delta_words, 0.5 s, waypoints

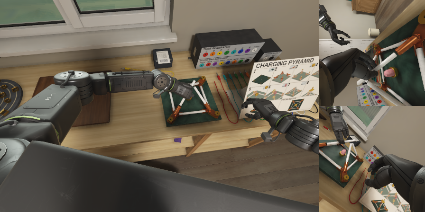R 355 501 266, -8 94 33, -20 -34 92, 20, tips 12 23 104, 20 56 105, 6 55 105, -8 34 56, -18 33 50. L 138 571 402, 40 74 53, -80 0 60, 7, tips 12 -29 105, 20 -49 105, 5 -49 106, -8 -35 49, -18 -35 44. Base. Head 12 60. Camera 694, 0 87 50, 100 0 0

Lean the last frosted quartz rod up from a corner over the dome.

R left 1 tipaway 0 open 1t500499500i500501500m500500500r500500499l500500500 L left 6 down 6 near 6 tipaway 0 close 7t501490497i499504499m500505498r500501501l500501501 B500501500
